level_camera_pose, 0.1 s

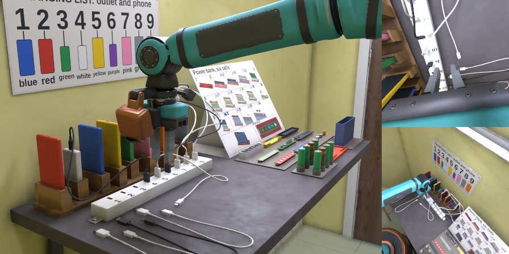R -67 280 888, -1 100 -3, 84 -1 -54, 26. Base. Camera 384, 0 23 97, 100 1 0
R483570472499600497584499446026 B500500500

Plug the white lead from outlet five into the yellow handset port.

R488571470484594471586499449026
